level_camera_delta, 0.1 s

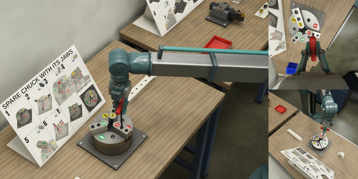R -56 1153 1020, 0 100 0, 95 0 -31, 14. Base. Camera 1390, 0 72 70, 100 1 0

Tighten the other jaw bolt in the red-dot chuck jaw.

R500500500500423500486
